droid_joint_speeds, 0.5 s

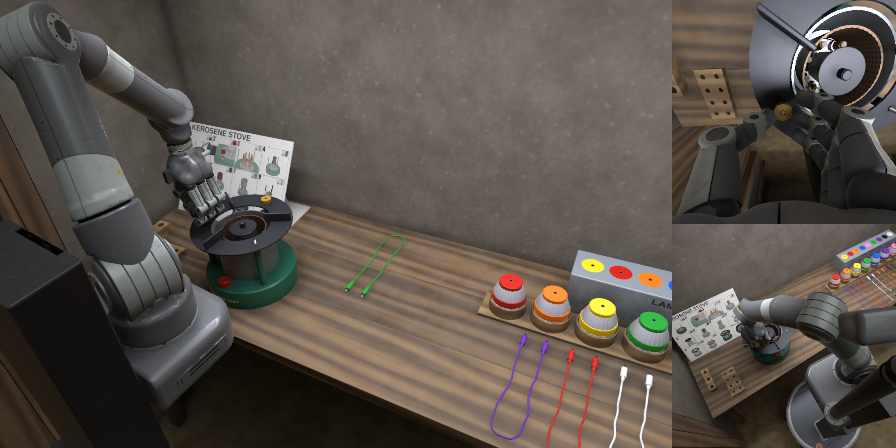R joints -77 25 -43 117 8 54 97, 414 295 1033, 0 -2 -100, -1 -100 2, 23, tips 0 -24 175, 30 23 178, 0 22 177, -30 23 178. Torso joints 834. Base. Camera -260 -678 1764, 64 50 -58, 57 -82 -8

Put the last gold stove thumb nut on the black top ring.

[-0.01, -0.01, -0.01, -0.01, -0.02, 0.02, 0.00, 0.80, 0.000, 0.000, 0.000, 0.000, 0.000, 0.000, 0.000, -0.002, 0.000, 0.000, 0.000, 0.000, 0.002, 0.000, 0.000, 0.000]
